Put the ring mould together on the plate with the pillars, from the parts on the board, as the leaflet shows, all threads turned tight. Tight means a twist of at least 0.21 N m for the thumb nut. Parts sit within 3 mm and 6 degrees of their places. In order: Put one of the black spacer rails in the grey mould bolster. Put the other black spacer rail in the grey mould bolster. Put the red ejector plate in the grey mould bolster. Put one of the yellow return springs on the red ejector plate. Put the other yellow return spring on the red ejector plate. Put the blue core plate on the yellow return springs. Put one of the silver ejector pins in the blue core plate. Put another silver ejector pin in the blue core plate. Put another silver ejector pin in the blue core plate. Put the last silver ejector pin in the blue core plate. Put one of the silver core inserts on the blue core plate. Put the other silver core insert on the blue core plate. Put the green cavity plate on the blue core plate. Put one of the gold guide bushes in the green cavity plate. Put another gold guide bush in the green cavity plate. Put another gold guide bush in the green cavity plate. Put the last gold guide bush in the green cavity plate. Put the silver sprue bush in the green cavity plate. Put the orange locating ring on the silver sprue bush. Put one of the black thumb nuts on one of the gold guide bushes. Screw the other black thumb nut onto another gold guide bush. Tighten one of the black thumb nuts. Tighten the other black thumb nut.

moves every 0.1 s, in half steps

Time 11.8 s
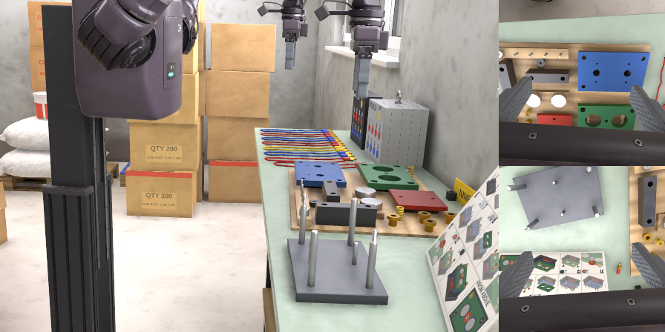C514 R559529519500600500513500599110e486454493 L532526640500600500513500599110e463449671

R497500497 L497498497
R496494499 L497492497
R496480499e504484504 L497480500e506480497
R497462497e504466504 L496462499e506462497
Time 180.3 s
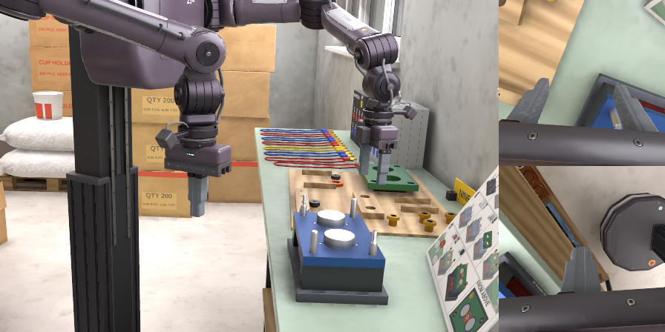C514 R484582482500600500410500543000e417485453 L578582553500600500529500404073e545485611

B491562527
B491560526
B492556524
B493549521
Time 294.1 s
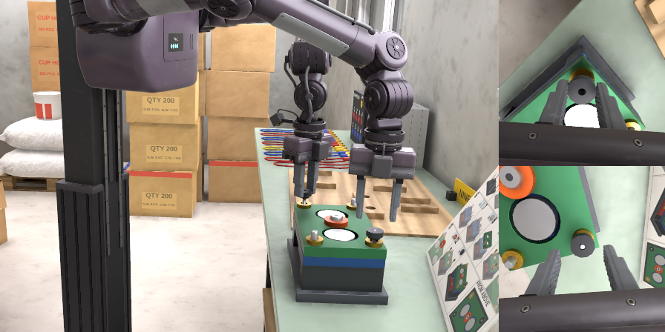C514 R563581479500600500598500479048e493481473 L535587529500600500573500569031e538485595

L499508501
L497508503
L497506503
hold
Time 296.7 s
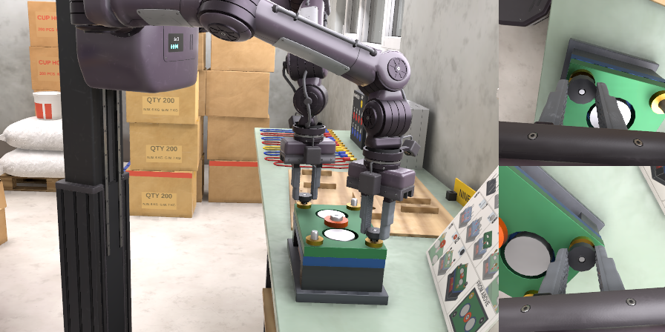C514 R563589479500600500563500422029e493490473 L535589529500600500600500507031e537482593

R496498501500616500500 L499498501500616500500
R496498501500616500500 L499498504500616500504e484464476
R496498501500618500500 L500498503500616500500
R496498501500618500500e504512507 L500498503501616499500e490478485
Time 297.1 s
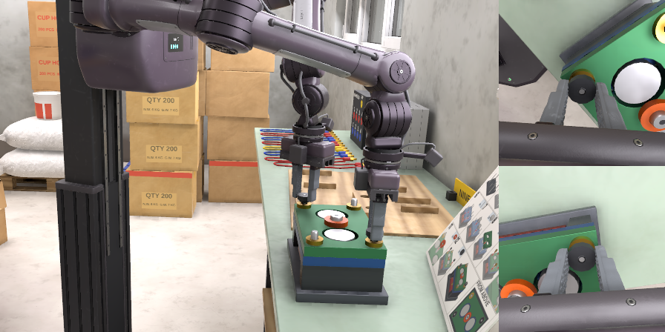C514 R563589479500600500480500402029e493496472 L535589529500600500569500427029e534474589

R496498501500616500500e506500508 L500498503501618499500e497498492
R497498503500616500500e506500508 L501498501500618500500e499500493
R497498503500616500500 L501498501500616500500e497498494
R497498503500616500500e506506508 L501498501499616499500e500500497
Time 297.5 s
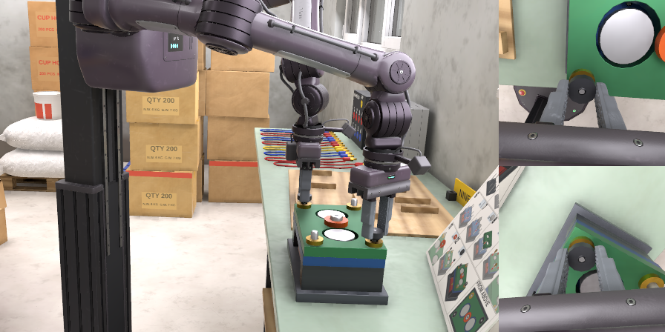C514 R563589479500600500412500453029e493496472 L535589529500600500487500401029e533472588

R497498503500616500500e506498508 L501498501499618499500e501504499
R497498503500616500500e506500508 L503498500499618499500e503508500
R497498503500616500500e504506507 L501498499500616500500e500502494
R496498501500616500500e506504508 L501498499500616500500e497500494
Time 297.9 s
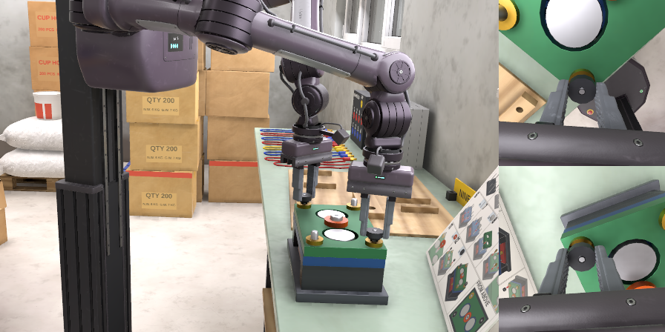C514 R563589479500600500407500538029e493496472 L535589529500600501415500447029e533472588

R496498501500618500500e506502508 L500498497499618499500e500504497
R497498503500618500500 L500498497499618499500e500504497
R497498503500616500500e506504508 L500498497499618501500e501504499
R497498503500616500500e507498510 L499498499499616501500e503506500
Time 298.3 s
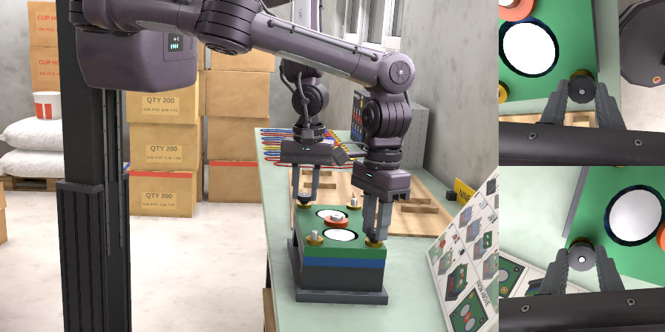C514 R563589479500600500470500595029e492496472 L536589529500600501405500533029e533472588

R497498503500616500500e506502508 L497498497500616500500e501504496
R497498503500616500500e504506507 L497498497500618500500e501504496
R497498503500616500500 L497498497499618501500
R496498501500610500512 L496498499499610501512
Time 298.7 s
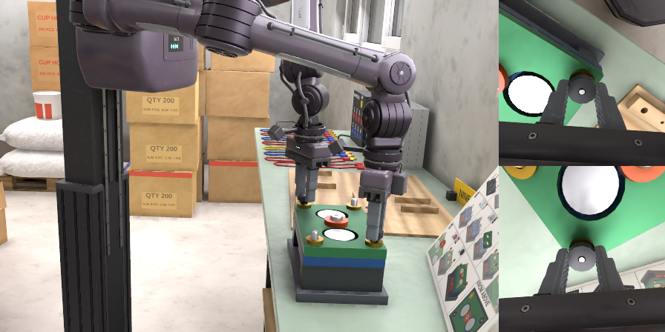C514 R563589479500600500554500584029e492497472 L536589529501600500464500593029e533471587

R496498501500576500500 L496498499500576500500
R496498501500538500500 L496498499500538500500
R496498501500514500500 L496498499499514501500
R496498501
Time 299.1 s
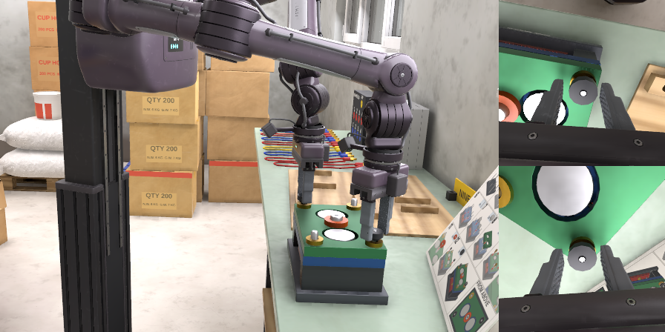C514 R563589479500600500575500567041e492499472 L535589528500600500491500600041e531468585

hold
L499500504
hold
hold
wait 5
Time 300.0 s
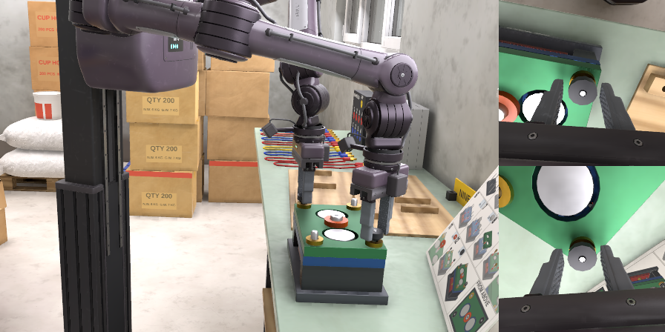C514 R563589479500600500574500567041e492499472 L535589529500600500491500600041e531468585

R496496504500450500500e507486510 L499498501500450500500
R496496504499400499500e507470507 L499498501500400500500
R497496503499384499500 L499498504500384500500
R497498503500384500500e510472515 L499498504500384500500
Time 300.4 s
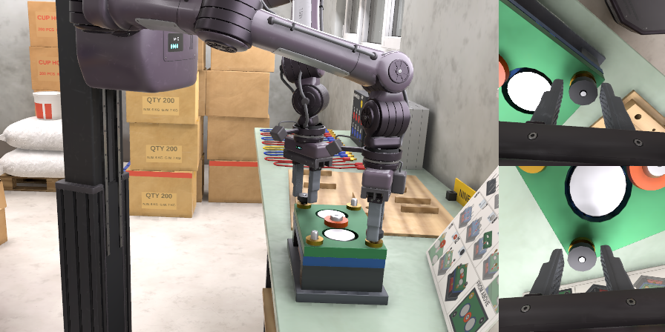C514 R563589479501600500525500597041e492494471 L535589529500600500437500578041e534473589

R497498503500382500500 L497500503500382500500
R496496501500382500500 L500500503500382500500
R496498501500382500500 L499500501500382500500
R497498503500382500500 L497498503500380500500
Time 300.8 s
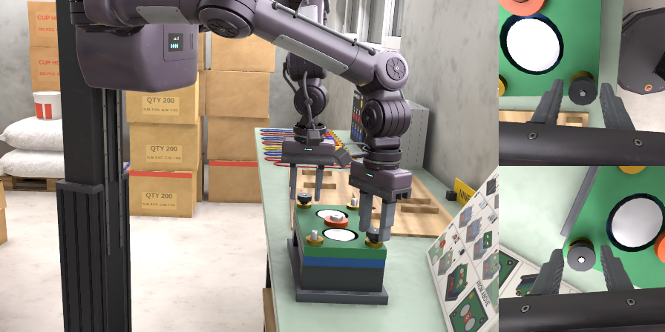C514 R563589479500600500449500586041e493488473 L536589529500600500401500511041e537482593

R497498503499382499500 L497498503500380497500
R497498503499380499500e506496511 L499498501500382497500
R497498503499380501500e510508510 L499498501500382500500
R496498501499382501500e509510508 L497500503500382500500e501526504
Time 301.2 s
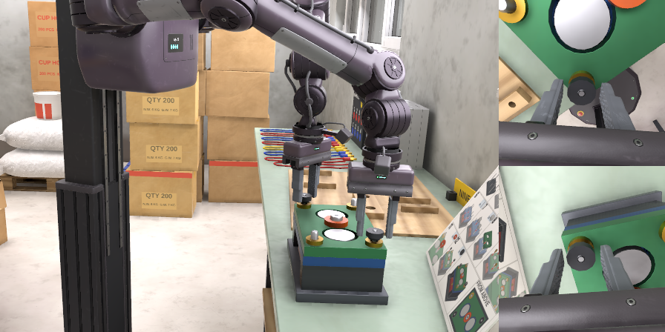C514 R563589479500600500400500503041e494486474 L535589529500600500438500421041e539490596

R497498503500382500500e506508508 L497500503500382500500e500508497
R497498500500382500500e506506508 L499498501499382499500e500500494
R496500501500382500500e506508506 L499498501499382499500e499504496
R496498501499382499500e503506506 L497498503500380500500e500502497
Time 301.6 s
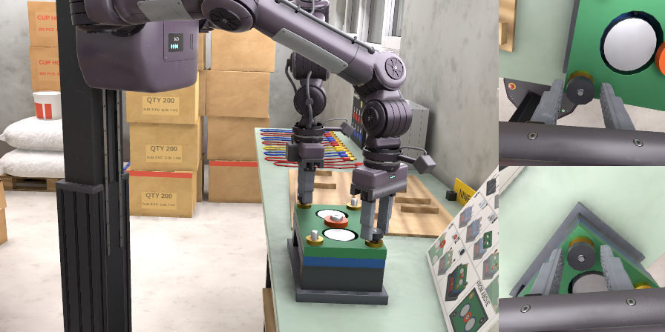C514 R563589479500600500435500424041e494486474 L535589529500600500523500403041e539491597

R496498501500382500500e504506507 L499498504500380500500e497500494
R497498503500380500500e507504510 L499498501500382500500e501502496
R497498503500380500500e507502507 L499500501500382500500e497502494
R497498503500382500500e506506508 L497500503500380500500e497506500
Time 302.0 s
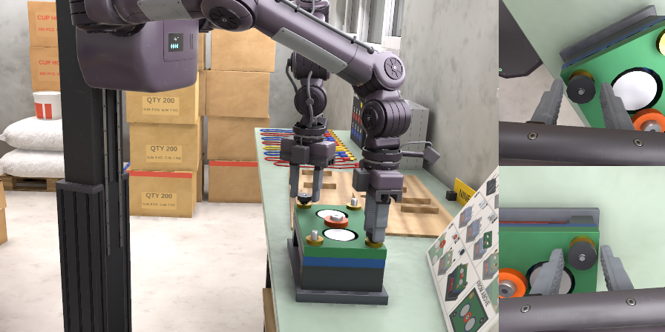C514 R563589479500600500520500402041e494486474 L536589529500600500590500457041e539491596

R499498501500382500500e506508508 L497498503499382499500e497504500
R497498503500382500493e506508506 L497498503499382499493e499502496
R497496503499382499500e503508508 L500498503500382500500e501494496
R496498501500390500500 L499498501500390500500e499500493
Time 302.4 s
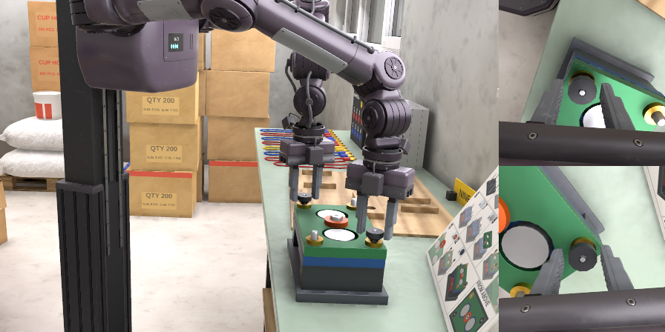C514 R563589479501600500589499454041e494486474 L535589529500600500590500544041e539491596

R496500501500430500500 L499498501500430500500
R497498503500474500493 L497500503500476500493
hold
R494498503500502500493 L499498501499500499493
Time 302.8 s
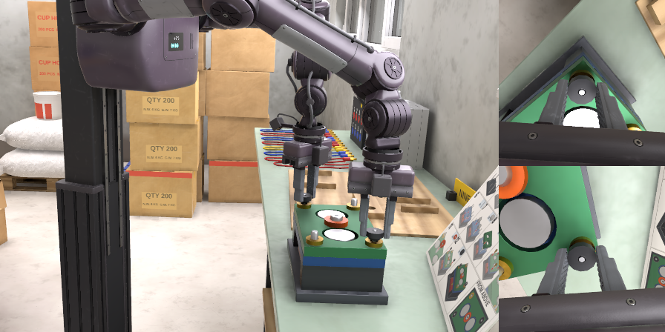C514 R563589479500600500599500484031e494484474 L536589529500600501572500569031e539492596

hold
hold
R496498504500550500500e503528500 L499498501500550500500
R494498503500598500500 L499498501500600500500
